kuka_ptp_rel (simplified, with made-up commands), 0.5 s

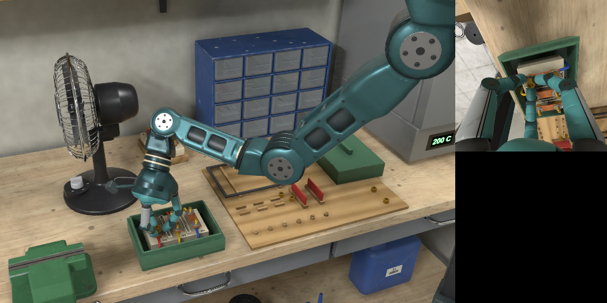R joints -15 31 72 40 -98 100, 517 190 75, 1 -1 -100, 23 -97 1, 17, tips 0 -19 152, 14 8 152, -14 8 152. Torso joints 824. Base. Camera -111 836 833, 48 -70 -53, -82 -57 2

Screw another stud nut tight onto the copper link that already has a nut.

PTP_REL {A1 -0.06, A2 -2.79, A3 5.10, A4 -1.00, A5 5.27, A6 9.64}
GRIP(0.0)
SET_thumb({thumb_x 0.0, thumb_y 15.3, thumb_z -7.6})
SET_index({index_x -19.0, index_y -11.1, index_z -10.6})
SET_middle({middle_x 16.7, middle_y -10.3, middle_z -10.4})
